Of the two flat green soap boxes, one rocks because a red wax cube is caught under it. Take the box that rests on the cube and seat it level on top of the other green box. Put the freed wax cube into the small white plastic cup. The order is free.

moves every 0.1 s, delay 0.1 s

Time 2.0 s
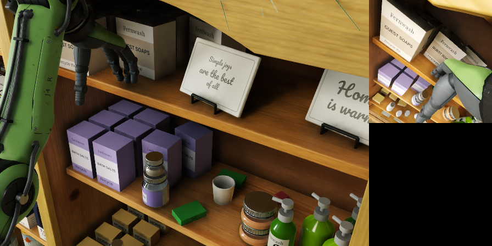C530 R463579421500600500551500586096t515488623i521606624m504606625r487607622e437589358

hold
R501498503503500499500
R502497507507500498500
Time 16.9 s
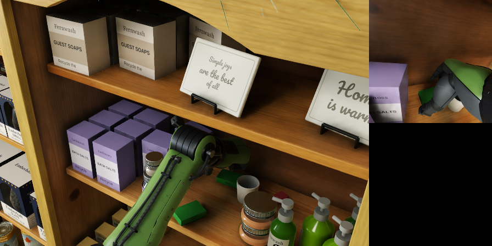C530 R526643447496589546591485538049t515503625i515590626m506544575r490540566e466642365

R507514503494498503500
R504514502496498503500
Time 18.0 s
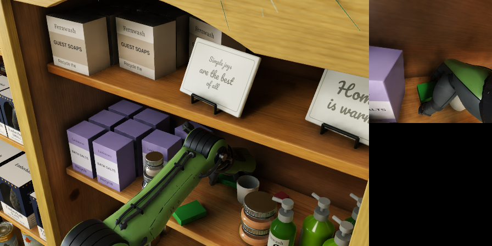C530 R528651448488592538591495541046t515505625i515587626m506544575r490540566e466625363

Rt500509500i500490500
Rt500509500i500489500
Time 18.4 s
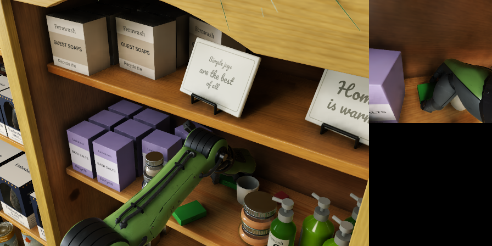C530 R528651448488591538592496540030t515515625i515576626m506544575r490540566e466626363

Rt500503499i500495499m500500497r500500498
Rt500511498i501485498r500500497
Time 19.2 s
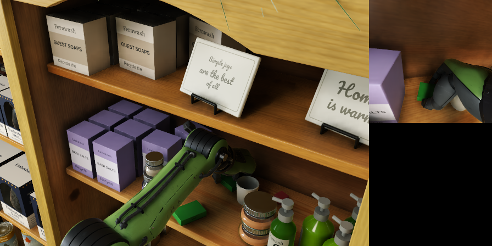C530 R528652448488592538592495540025t516518624i515571625m506544569r490540561e466626363

R499490500502501499500t500505499i501494499m500500497r500501497
R496486500503501498500t500504499i501495499m500501498r500501499
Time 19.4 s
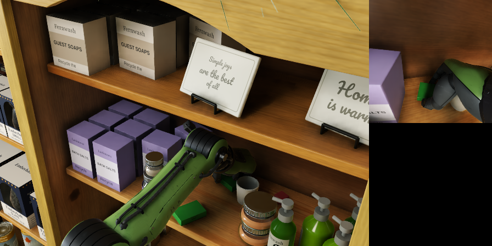C530 R528650448489591539592495539025t516518624i515572625m506544566r490540559e466628364

R491485499503501497500r500502500
R487487497503501498500t500506499i500494499m500500501
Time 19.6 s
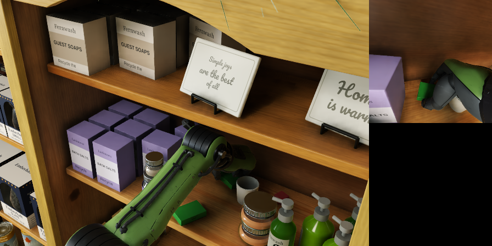C530 R527647448491591541592492538026t515517624i516571625m506544565r490541558e466635365

R484491493503501498500t500507499i500494499m500500501
R482493488t500509499i500493499m500500499r500500499
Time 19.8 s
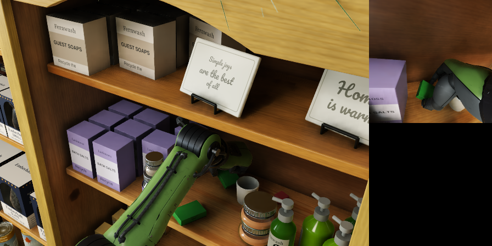C530 R525645447492590543592490538026t515517624i516571625m506545565r490542558e466638365

R480495482502501499500t500510499i501491499r499500498
R477492475501502500500t501510499i502490498
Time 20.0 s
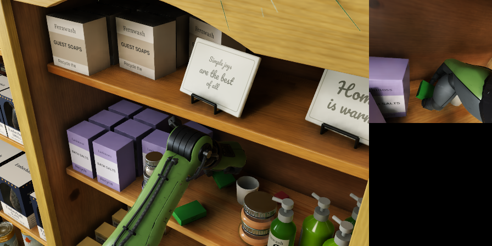C530 R522644445493589544592489537025t515518624i515571625m506544565r490542558e466646365

R475492469500502501500t501510499i502489498m500500499
R475491466499502502500r500501499
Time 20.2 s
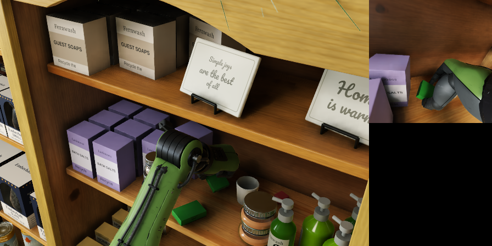C530 R517643440494589546593488535025t515518624i515571625m506545564r490542557e465654364

R476493466498502502500
R481496470498502502500
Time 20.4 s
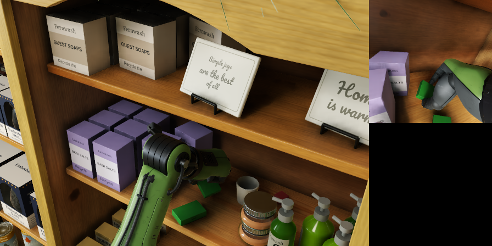C530 R511641430494589545594489533025t515518624i516571625m506545563r489543556e466660362

R486500477498502502500
R492500488
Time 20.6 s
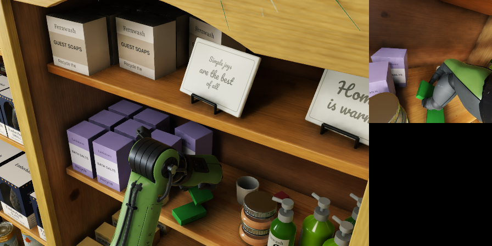C530 R507641424494589544594490532025t515518624i516570625m506545563r489543556e466663361

hold
hold
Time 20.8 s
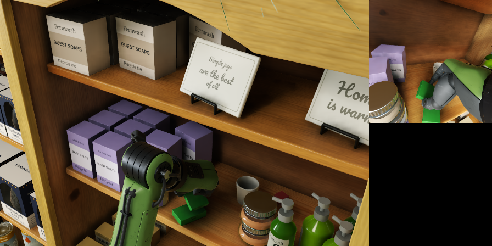C530 R506641422494590544595491531025t515518624i516570625m506545563r489543556e466663361

hold
hold
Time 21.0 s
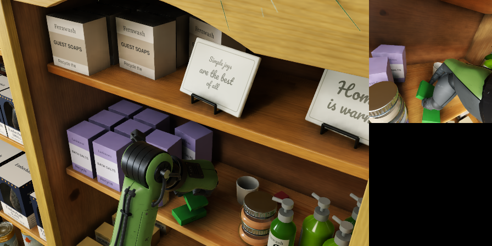C530 R506641422494590544595492531025t515518624i516570625m506545563r489543556e466663361

hold
R497500495499500501500
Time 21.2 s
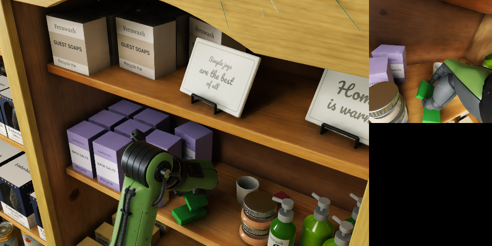C530 R506641422494590544595492531025t515518624i516570625m506545563r489543556e466663361

R494502490499501502500
R493505490499502502500
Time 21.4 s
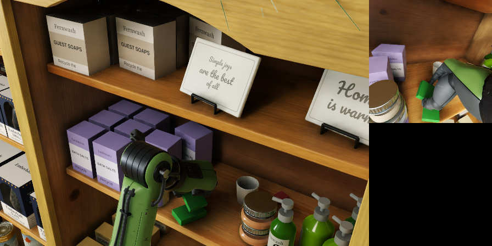C530 R505641420493590543595493531025t515518624i516570625m506545563r489543556e466664361

R494508492499502502500
R496511496499501502500
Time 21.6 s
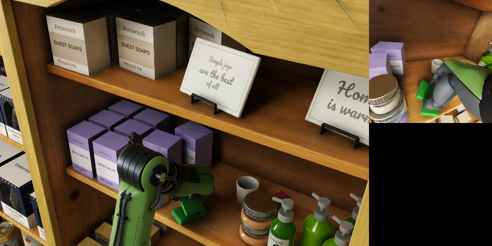C530 R503643419492590542595495529025t515518624i516570625m506545563r489543556e466665360

R498512499
R499511501
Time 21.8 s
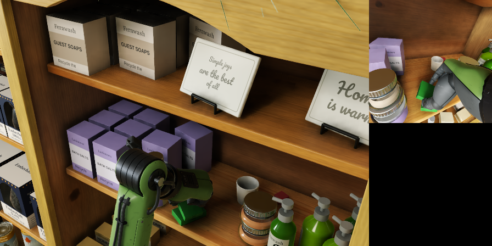C530 R503645418492590542596496529025t515518624i516570625m506545563r489543556e466666360

R499509501
R499505500t501507499i500494499m500501499
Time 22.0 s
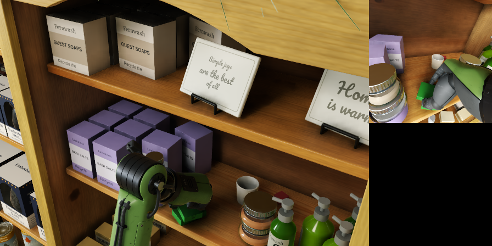C530 R503647419492591542596496529025t515518624i516570625m506545563r489543556e465669359

R500502500t501504499i500497499m500500501r500499501
Rt501505499i500496499r500499502
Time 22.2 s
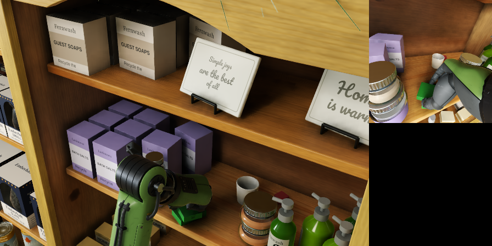C530 R503648418492590542596495529025t516518624i515571625m506545563r490543556e465669359

Rt500506499i500494499m500499502
Rt500503500i500497500
